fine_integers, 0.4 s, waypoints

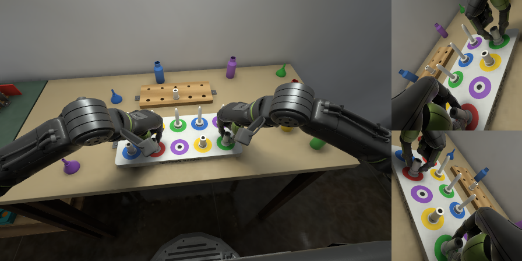R 393 -127 49, 0 2 -100, 82 57 1, 5, tips 16 31 124, 16 58 126, 7 45 63, -10 42 56, -22 42 51. L 391 76 49, 1 1 -100, -82 57 0, 5, tips 15 -32 124, 16 -60 125, 7 -45 63, -10 -43 56, -22 -41 51. Base. Camera 95 -8 486, 60 -6 -80, -10 -99 0
39341,-12747,4868,-14450,-27782,-292,527,1577,3102,12424,1607,5787,12570,671,4472,6292,-994,4221,5598,-2188,4212,5076,39054,7649,4928,-14503,27737,58,461,1505,-3240,12411,1563,-5951,12520,665,-4452,6251,-987,-4294,5574,-2173,-4117,5084,0,0,0

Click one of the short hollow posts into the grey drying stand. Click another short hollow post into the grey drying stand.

39352,-12771,3973,-14449,-27771,-272,0,1764,4190,12125,1775,4720,12189,669,4470,6277,-1043,4168,5663,-2123,4134,5134,39074,7710,4035,-14516,27735,84,0,1621,-4123,12208,1677,-5150,12182,655,-4452,6239,-999,-4319,5561,-2098,-4038,5153,-8,17,-1
